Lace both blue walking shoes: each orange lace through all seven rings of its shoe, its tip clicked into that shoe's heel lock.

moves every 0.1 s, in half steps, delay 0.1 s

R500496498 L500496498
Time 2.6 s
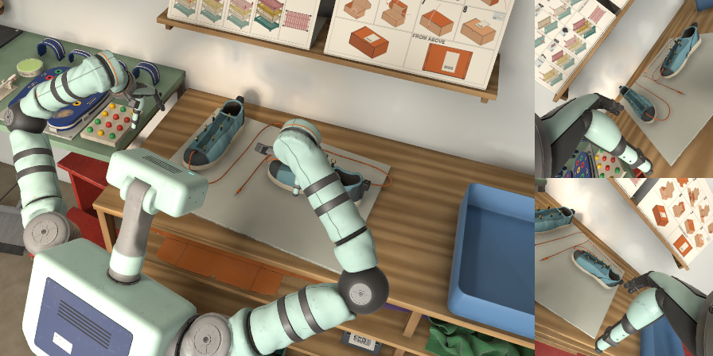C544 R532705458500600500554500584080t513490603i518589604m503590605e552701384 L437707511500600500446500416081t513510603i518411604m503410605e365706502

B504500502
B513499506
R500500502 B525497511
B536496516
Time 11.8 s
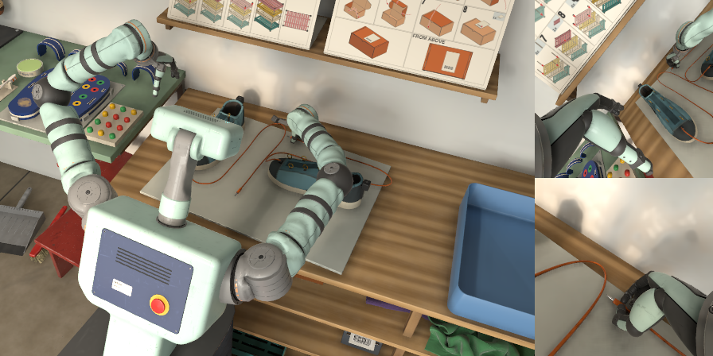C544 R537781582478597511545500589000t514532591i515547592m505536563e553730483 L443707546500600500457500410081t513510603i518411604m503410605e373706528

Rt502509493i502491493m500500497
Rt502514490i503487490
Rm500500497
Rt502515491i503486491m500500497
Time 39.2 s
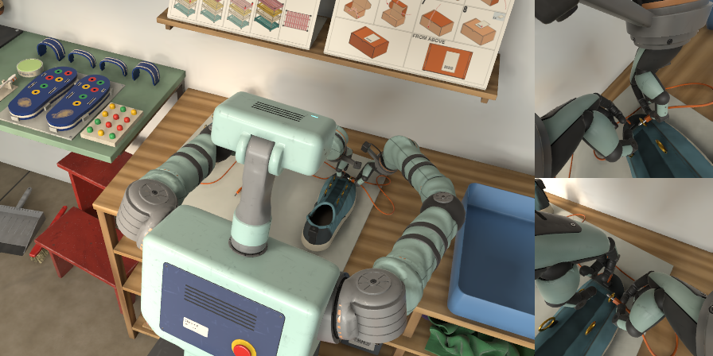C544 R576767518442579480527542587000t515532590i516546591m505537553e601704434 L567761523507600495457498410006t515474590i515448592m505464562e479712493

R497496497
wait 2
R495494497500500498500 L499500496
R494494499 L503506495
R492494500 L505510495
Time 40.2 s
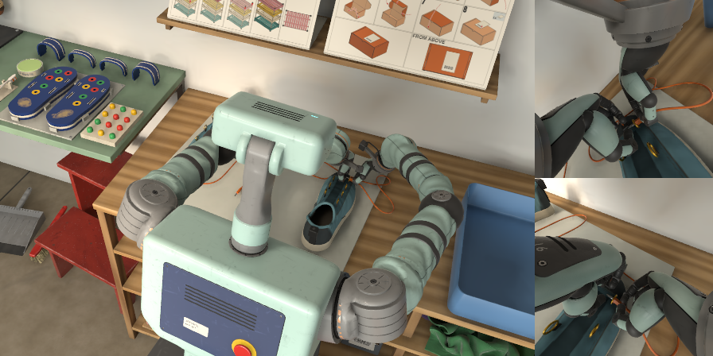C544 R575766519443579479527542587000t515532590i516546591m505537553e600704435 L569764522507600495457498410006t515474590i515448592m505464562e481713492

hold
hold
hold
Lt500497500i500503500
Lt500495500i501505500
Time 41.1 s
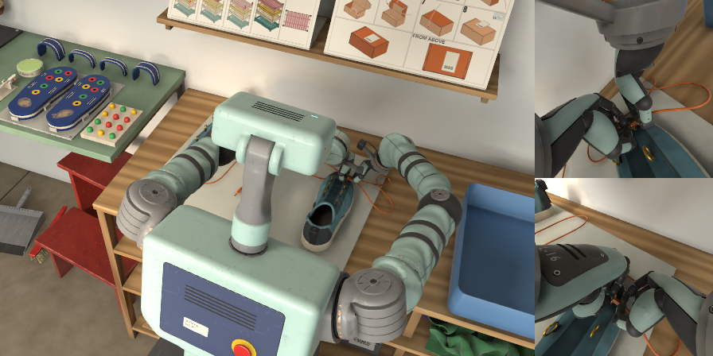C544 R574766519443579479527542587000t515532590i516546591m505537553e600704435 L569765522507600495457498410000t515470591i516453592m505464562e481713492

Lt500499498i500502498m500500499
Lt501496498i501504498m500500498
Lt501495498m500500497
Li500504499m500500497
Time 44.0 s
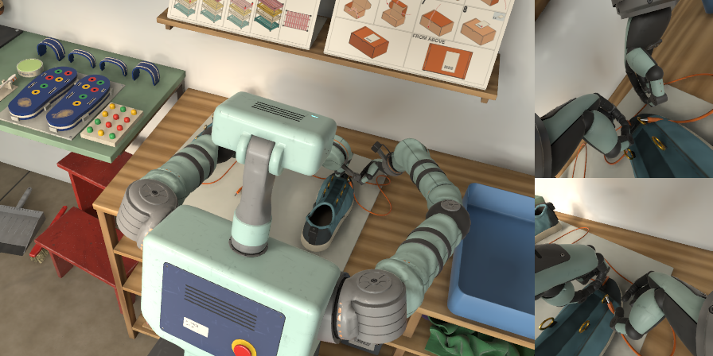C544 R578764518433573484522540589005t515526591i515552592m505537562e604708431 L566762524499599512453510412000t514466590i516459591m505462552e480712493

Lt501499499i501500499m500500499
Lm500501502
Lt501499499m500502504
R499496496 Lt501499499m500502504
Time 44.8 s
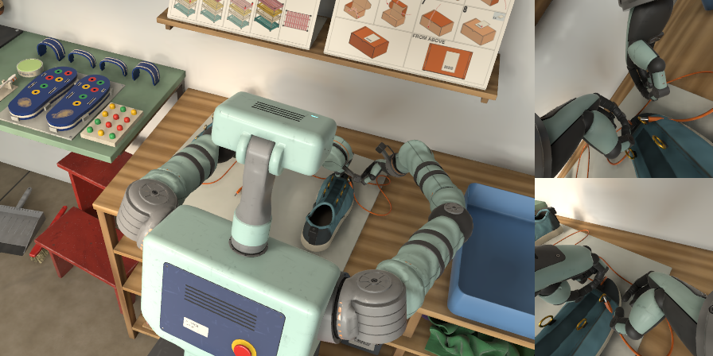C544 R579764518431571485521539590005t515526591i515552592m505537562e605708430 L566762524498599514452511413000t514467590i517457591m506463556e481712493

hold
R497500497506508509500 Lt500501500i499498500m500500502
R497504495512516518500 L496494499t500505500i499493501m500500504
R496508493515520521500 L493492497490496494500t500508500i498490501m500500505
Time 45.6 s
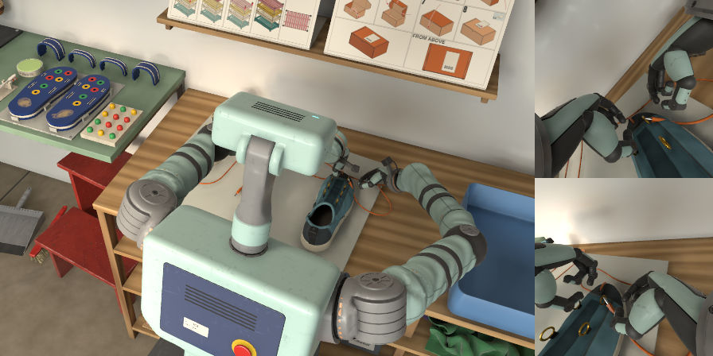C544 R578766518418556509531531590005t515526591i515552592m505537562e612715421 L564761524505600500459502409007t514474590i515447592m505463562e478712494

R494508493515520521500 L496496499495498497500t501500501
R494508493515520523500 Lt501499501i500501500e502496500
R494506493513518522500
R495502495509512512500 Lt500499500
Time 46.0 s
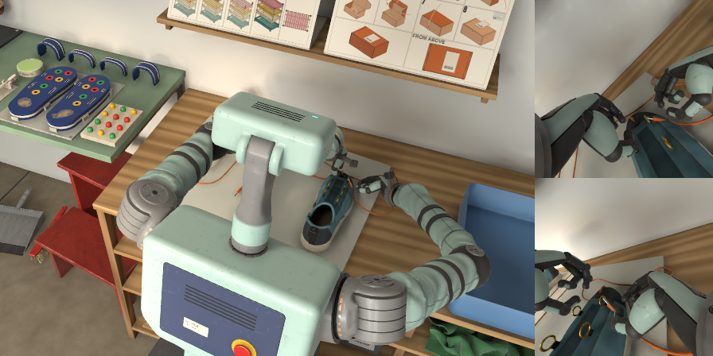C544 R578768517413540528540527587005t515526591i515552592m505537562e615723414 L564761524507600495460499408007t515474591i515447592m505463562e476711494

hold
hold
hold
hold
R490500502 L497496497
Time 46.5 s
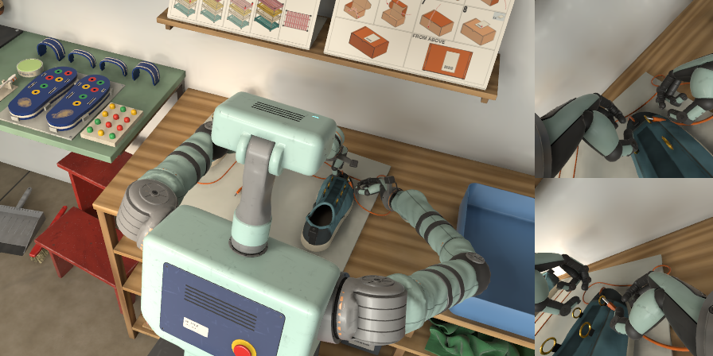C544 R577768517412536532543526587005t515526591i515552592m505537562e615726412 L564761524507600495460499408006t515474591i515447592m505463562e477711494

R483502506
R481502508500502500500
R483502506
R484502504
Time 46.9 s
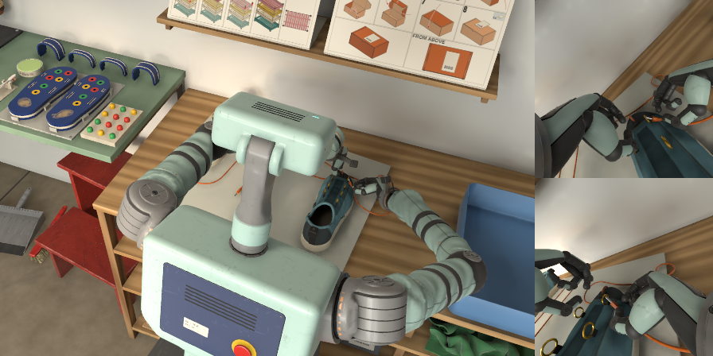C544 R575769519412536533543526586005t515526591i515552592m505537562e614727414 L564761524507600495460499408006t515474591i515447592m505463562e476711494

R486500503
hold
hold
Rt499502500i500497500
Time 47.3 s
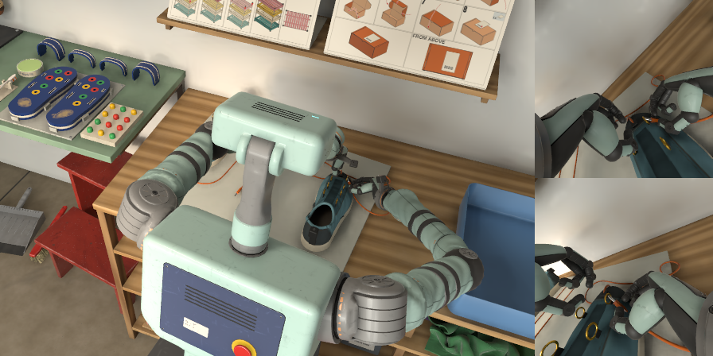C544 R573770520413536533543526586005t515527591i515552592m505537562e613727415 L564761524507600495460499408006t515474591i515447592m505463562e476711494

Rt499504500i500495500
Ri501495500
Rt500504500i501495500
Rt500503500i501495500
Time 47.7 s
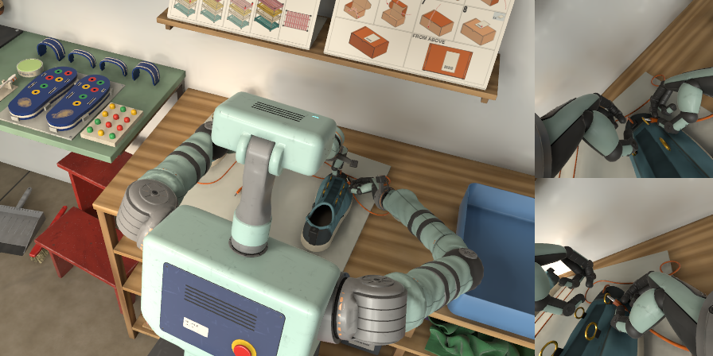C544 R573770520413536533543526586000t515529591i515548592m505537562e613727415 L564761524507600495460499408006t515474591i515447592m505463562e476711494

Rt500503500i500495500
Rt500500498i500498498
Rt501504497i501496496m500500498
Rt501507495i502493494m500500497
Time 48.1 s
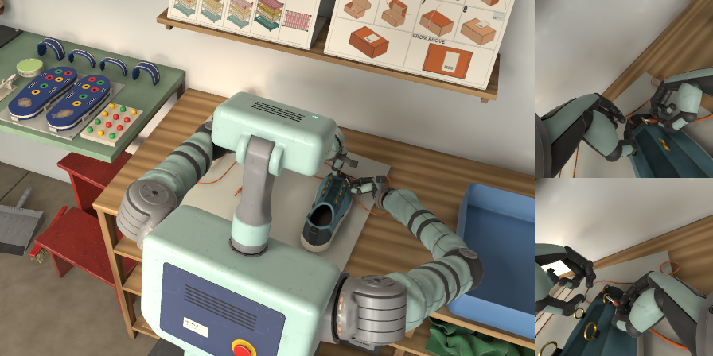C544 R573770520413536533543526586000t515530591i515545593m505537563e613727415 L564761524507600495460499408006t515474591i515447592m505463562e476711494

hold
Rt500505498i500495498m500500497
Rt500503499i499497498m500500497
hold
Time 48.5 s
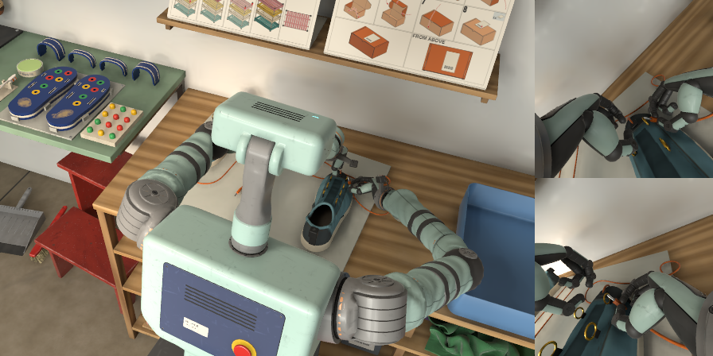C544 R573770520413536533543526586000t515531590i517545592m505537559e613727415 L564761524507600495460499408006t515474591i515447592m505463562e476711494

Rm500500497
Ri501496498
hold
Rm500500498
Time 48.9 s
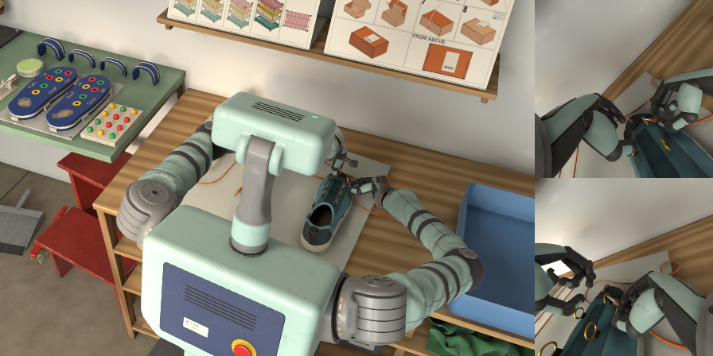C544 R573770520413536533543526586000t515530590i516545592m505537556e613727415 L564761524507600495460499408006t515474591i515447592m505463562e476711494

hold
R499496496t501506497i501494496
R503496495t501508496i501492495m500501499 L496496499
R505496495497496495500 L496496499500498498500
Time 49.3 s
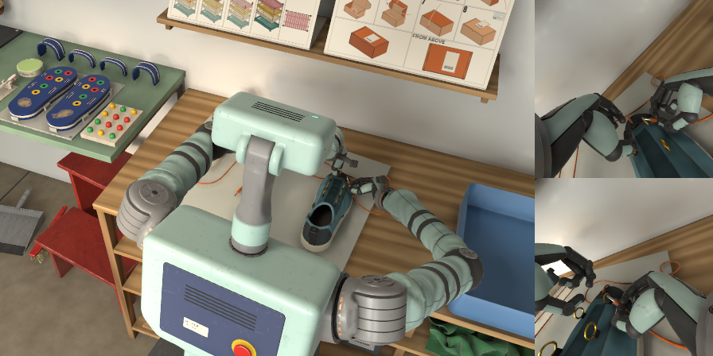C544 R573770519413536533543526586000t515530590i516545592m506537554e613727415 L564761524507600495460499408006t515474591i515447592m505463562e476711494

R507494496490488484500i502493496e499470521 L496496499
R507492496486482476500m500500499e496456530
R505490497485482477500i501492495 L496498501
R505488497483482477500i499493496 L496496499500498500500
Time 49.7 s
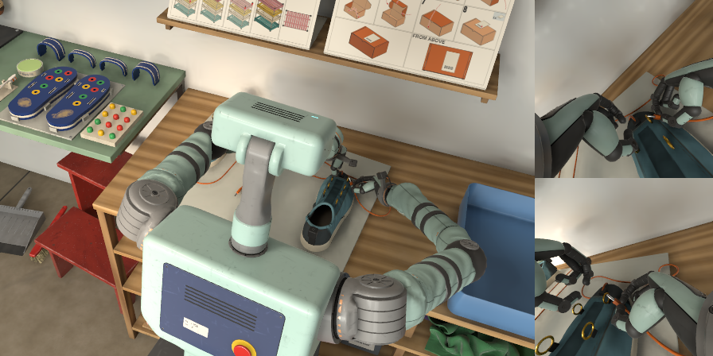C544 R574770519414546523539527588000t515531590i518545592m506538553e613721418 L563760524508600495461499408006t515474591i515447592m505463562e476711495

R503488497482482475500i499492495 L496496499
R502488500484482475500t501510495i501490494
R500488500484480475500
R500488500484480475500t501511494i502489493
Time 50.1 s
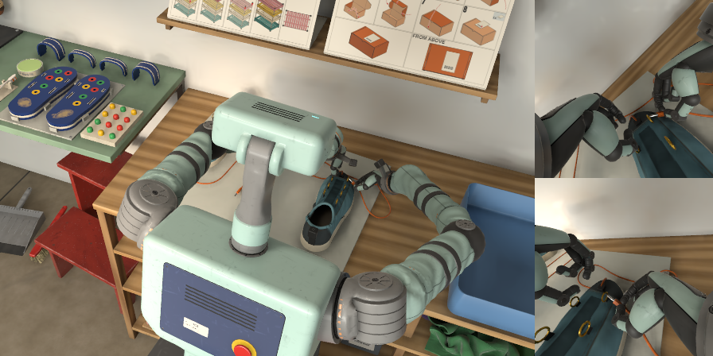C544 R576769518422563505532533589000t515531590i516545592m506538552e611713424 L563760524508600495462499408006t515474591i515447592m505463562e476711495

R500488500484482475500t501513493i502488492
R500490500485482477500t502514492i502487491
R498490500485482477500i502486490
R496490501487486480500
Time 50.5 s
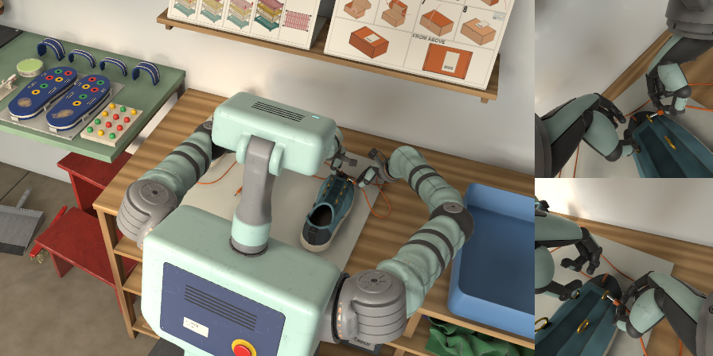C544 R577768518435575486525539589000t515531590i516545592m506538552e605708431 L563760524508600495462499408006t515474591i515447592m505463562e476711495

Rt502515491i503485489
hold
hold
hold
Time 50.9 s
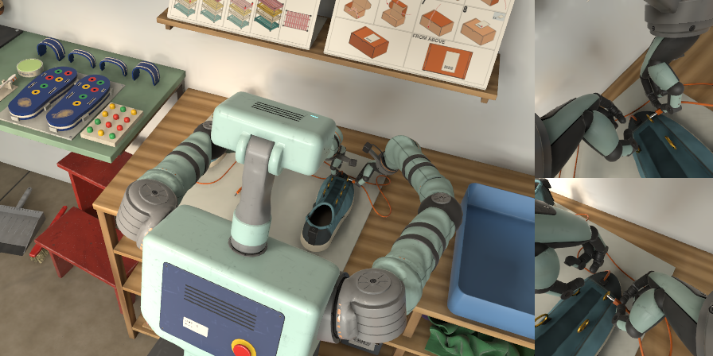C544 R577767518443579478523542588000t515531590i516545592m506538552e601706435 L563761524508600495462499408006t515474591i515447592m505463562e476711495

hold
hold
R499496496500500498500
R501496494497502497500 L501496496500504500500
R504498491497504495500 L505496495500506500500
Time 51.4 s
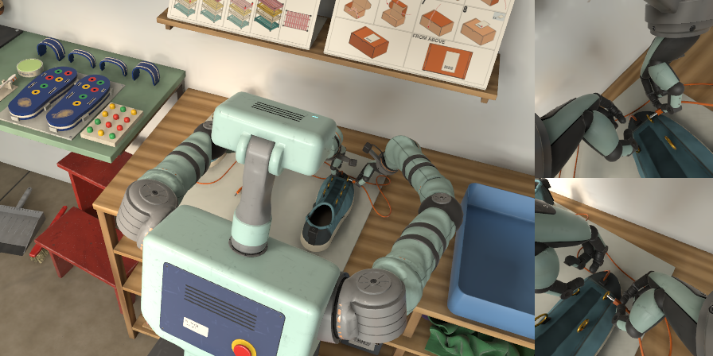C544 R577767518443579477523542588000t515531590i516545592m506538552e601706435 L563761524508600495462499408006t515474591i515447592m505463562e476711495

R502498491499504494500
hold
hold
hold
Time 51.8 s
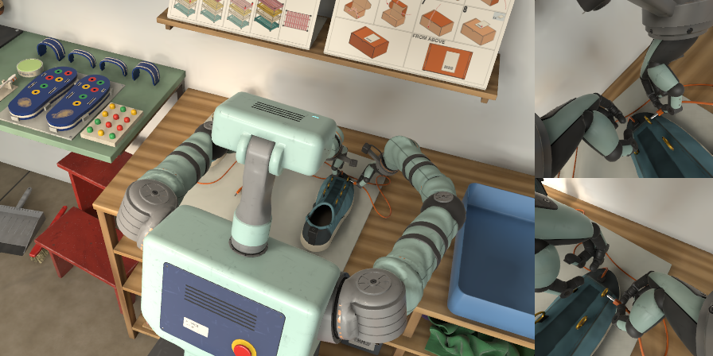C544 R578768517445581478527542587000t515531590i516545592m506538552e601704434 L564760524508600495459498409006t515474591i515447592m505463562e476711495

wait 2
R496494499 L501496496
R492492500500500502500 L505498495
R488492503 L505498495
R486492503 L505498495
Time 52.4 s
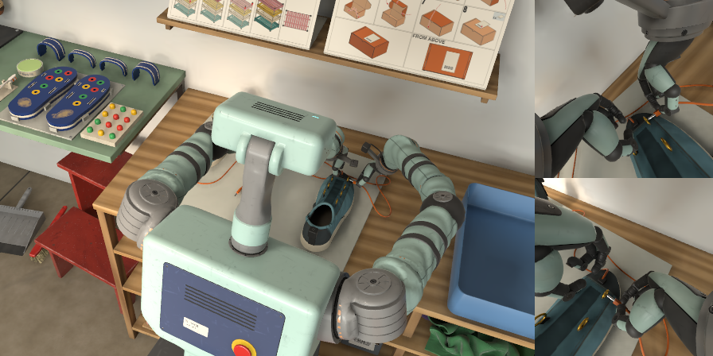C544 R577767517445580478527542587000t515531590i516545592m506538552e601704434 L565761524508600495460498409006t515474591i515447592m505463562e477711494

R486492501 L503498497
R490494500 L503498497
hold
R497496497
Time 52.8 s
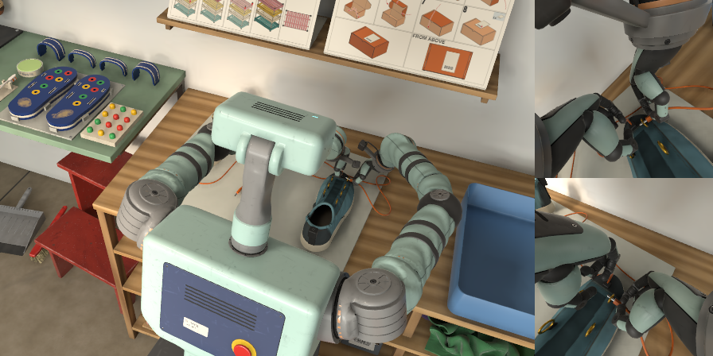C544 R575766519444580478526542587000t515531590i516545592m506538552e600704435 L566761523508600495460498409006t515474591i515447592m505463562e478712494

R497496497 L499496496
hold
hold
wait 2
R497496497 L500500498
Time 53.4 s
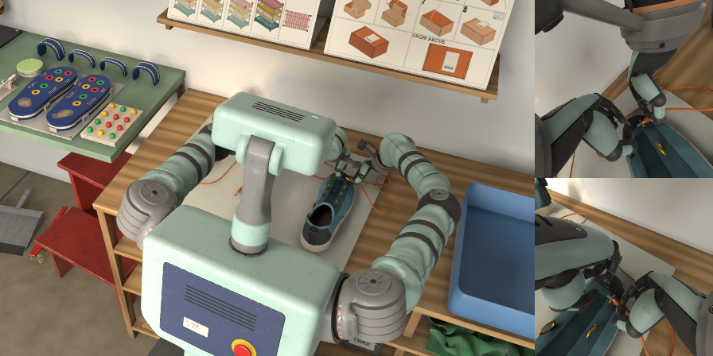C544 R575766519444580478526542587000t515531590i516545592m506538552e600704436 L566761523508600495459498409006t515474591i515447592m505463562e478712494

R495496497500498498500 L502502498
R494494499 L501504496
R492494500 L501506494
R490494500 L503506493
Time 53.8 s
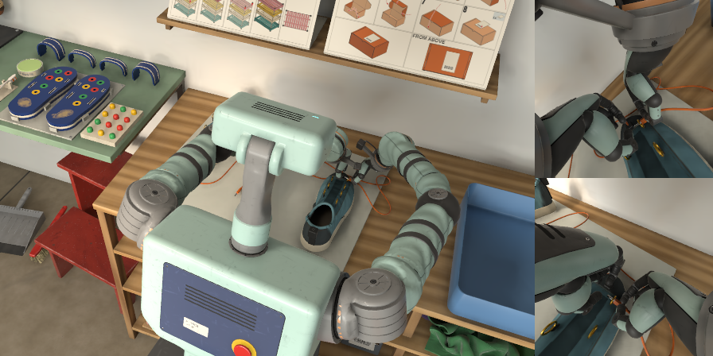C544 R574766519445580477526543587000t515531590i516545592m506538552e599704436 L567762523508600495459498409006t515474591i515447592m505463562e479712493

R490494500 L505506495
Rt501511494i502488491 L503506495
Rt501507497i502492495 L499504496
hold
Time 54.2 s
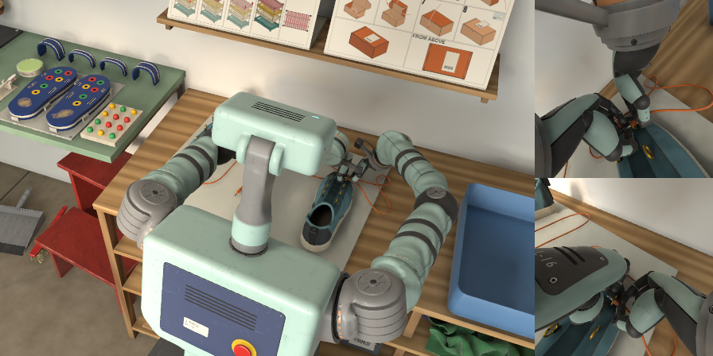C544 R573766520445580477526543587000t515531590i516545592m506538552e598704437 L568764522508600495459498409006t515474591i515447592m505463562e480713493

R497496497i500491494
Rt502510495i497491493
Rt503511493i498490492
Rt503513493i502488491 L500496498
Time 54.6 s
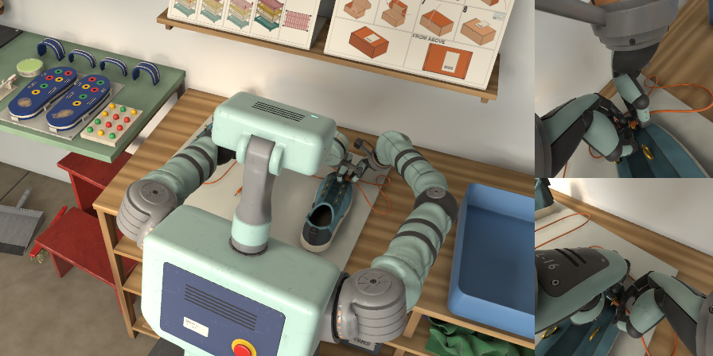C544 R573766520445580477526543587000t515531591i516545592m506538552e598704437 L568765522508600495459498409006t515474591i515447592m505463562e480714493

hold
Lt500496500i500505500
hold
Li501505500
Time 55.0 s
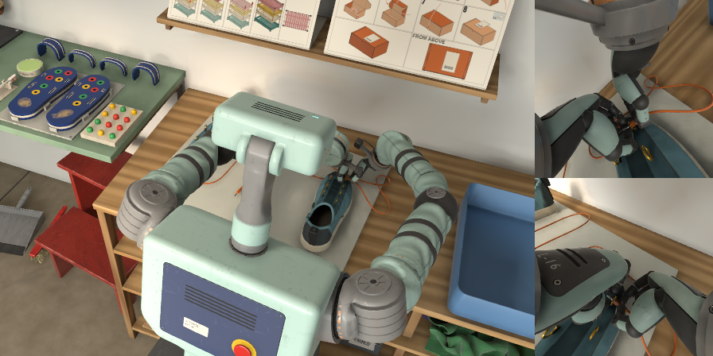C544 R573766520445580477526543587000t515531591i516545592m506538552e598704437 L568765522508600495460498409003t515472591i515450592m506463562e480714492

Lt500497500i501505500
Lt500497500i501505500
Li500505500
Lt500501499i500502499
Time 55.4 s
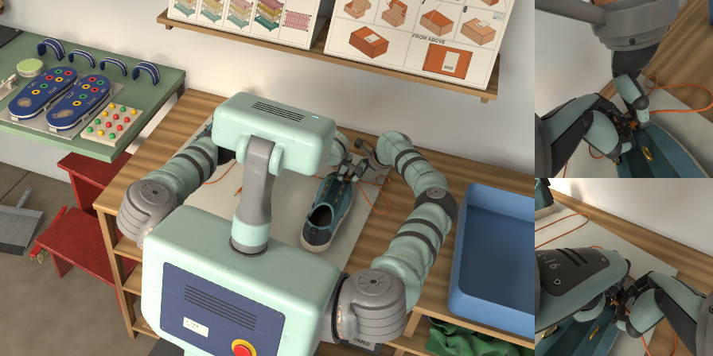C544 R573766519445580477526543587000t515531591i516545592m506538552e598704437 L568765522508600495460498409000t515469591i516455592m506463562e480714492

Lt500499498i500502498
Lt500497498i501502498m500500497
Li500503498
hold
Lm500500497
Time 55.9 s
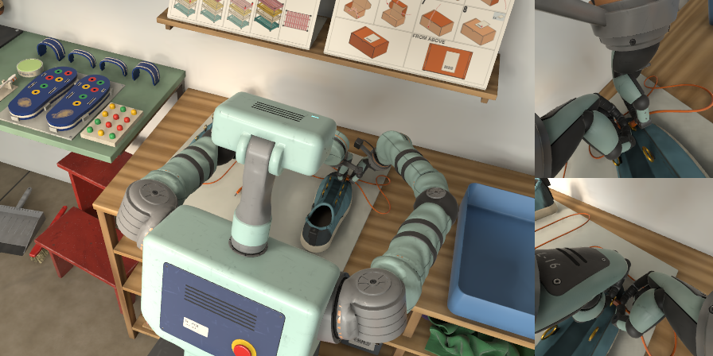C544 R573766519445580477526543587000t515531591i516545592m506538552e598704437 L568765522508600495460498409000t515468590i516457591m506463559e480714492

hold
Lm500500497
Lm500500497
Lt500499499i500501499m500500499
Lt500500499i500501500m500500502
Lt500501500i500499500m500500502
Lt500502500i500498500
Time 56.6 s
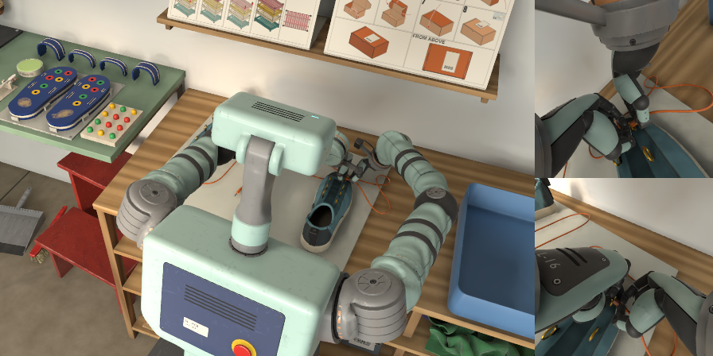C544 R573766519445580477526543587000t515531591i516545592m506538552e598704437 L568765522508600495460498409000t515469589i516456591m506463557e480714492

Lt500503500i500497500
Lt500504500i499496500
Lt500504500i499493500m500500502
Lt500502501m500500503
Li499496501m500501503
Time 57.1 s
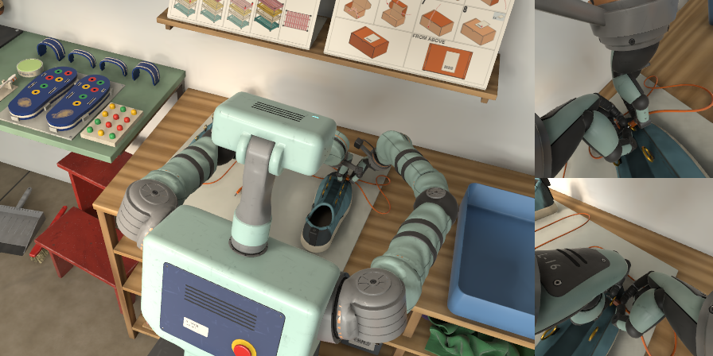C544 R573766520445580477526543587000t515531591i516545592m506538552e598704437 L568765522508600495459498409002t515472589i515452591m506463558e480714492

Lm500500502
R499496496 L494492499m499500502
R501496496 L488486501500498500500
R501498496 L484484502500496500500
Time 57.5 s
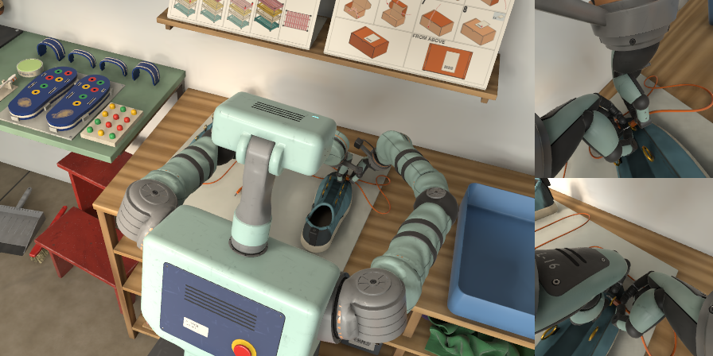C544 R573766519445580477526543587000t515531591i516545592m506538552e598704437 L568764522508600495459498409005t515473590i515448592m506464561e480713493

R501500494500496500500 L484484502500494500500m500500501
R499500494500494500500 L488486501
L494490499
hold
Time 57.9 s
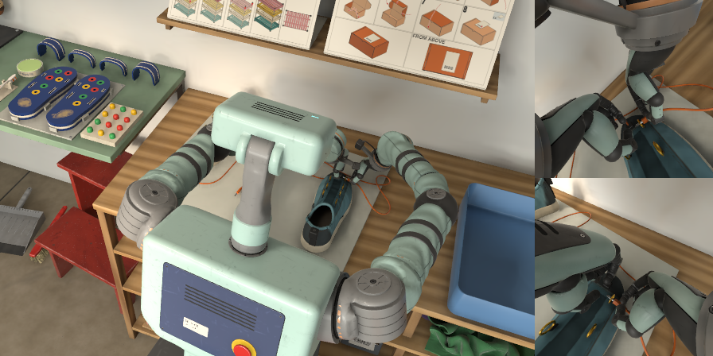C544 R573766519446580475524543587000t515531591i516545592m506538552e598704437 L565762523508600495462499407005t515473590i515448592m505464562e478712494

hold
hold
hold
R498498498500498498500 L499500496
L501506496
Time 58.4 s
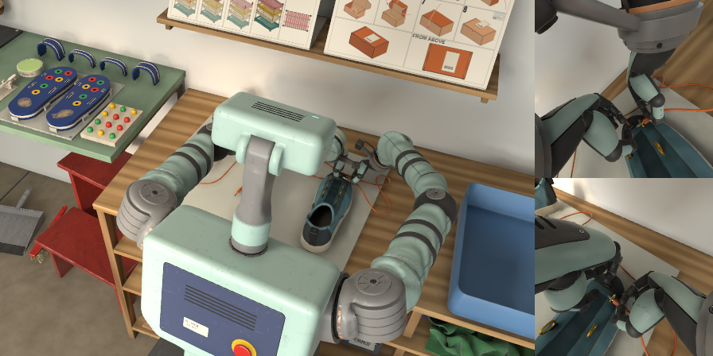C544 R573767519446580475523543587000t515531591i516545592m506538552e598704437 L565761523508600495462498407005t515473590i515448592m505464562e478712494

R493496497 L503510495
R491494498 L503510495
R492494500 L503508497
R490494500e485498507 L502504498
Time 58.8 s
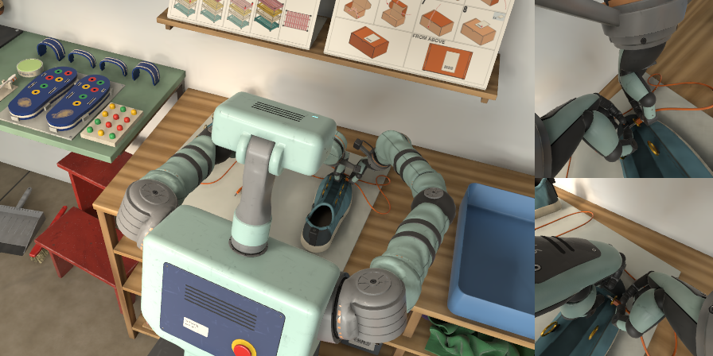C544 R572766519447581475523543587000t515531591i516545592m506538552e597704437 L566764522508600495462498407005t515473590i515448592m505464562e479713493

hold
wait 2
Lt500498500i500503500
Lt500496500i501505500
Lt500496500i501505500
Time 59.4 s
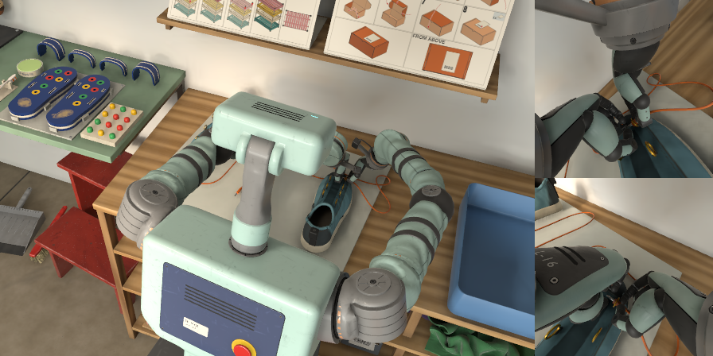C544 R571766520447581475523543587000t515531591i516545592m506538552e596703438 L566765522508600495462498407004t515473590i515448592m505464562e479714493

Lt500497500i501506500
Lt500497500i501505499
Lt500497500i500505499
Lt500497500
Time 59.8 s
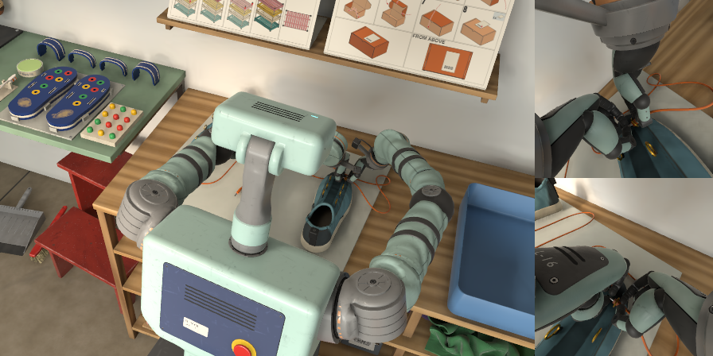C544 R571766520447581475523543587000t515531591i516545592m506538552e596703438 L566765522508600495462498407000t515469591i516455592m505464562e479714493

Lt500500499i500501499
Lt501498498i501503498m500500498
Lm500500497
Lt500496498i501505498
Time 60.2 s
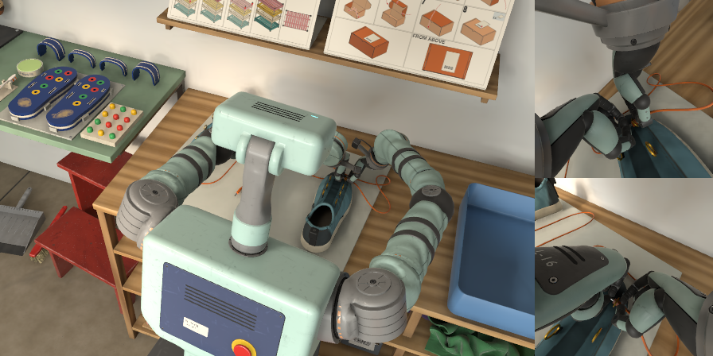C544 R571766520447581475523543587000t515531591i516545592m506538552e596703438 L566765522508600495462498407000t515468590i516456591m505464561e479714493

Lt500495498m500500497
Li500505497m500500497
Rt502510495i502490494 Lt501493497i501506496
Rt501503498i501496498 Li501507496m500500497
Rt500499500i500501500 Lt501493496
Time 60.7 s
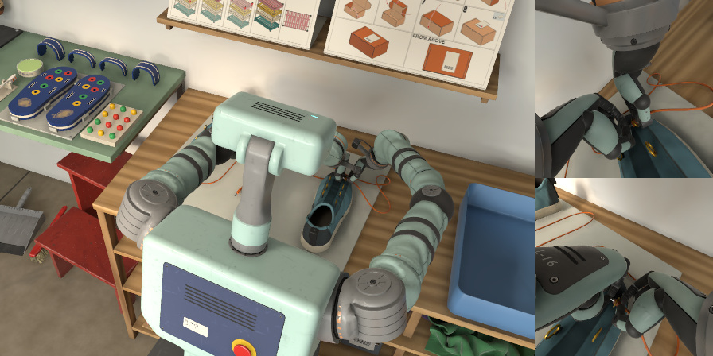C544 R571766520447581475523543587000t515531591i516545592m506538552e596703438 L566765522508600495462498407000t515468590i516457592m505464557e479714493

Rt500499500i500502500 Lt501491495i500508495m500500497
Rt500498500i500502500 Lt501493496i499504497
Rt500497500i500503500 Lt501493497i499505497m500499498
Rt500495500i500506500m500499503 Lt502492496i501507496
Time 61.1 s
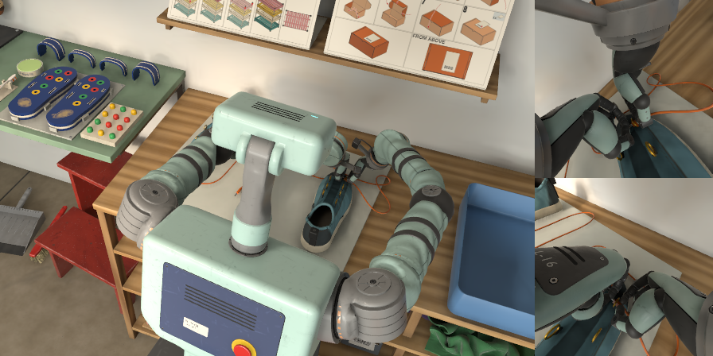C544 R571766520447581475523543587000t515529591i516546592m506538552e596703438 L566765522508600495462498407000t514466590i516459591m505464554e479714493

Rt500498499i499505499m500500505 Lt502491495i501508495m500499499
Rm500500505 Lt502489494i501509494
Rt500501500m500500505 Li502510493
Rm500500505 Lt503488493
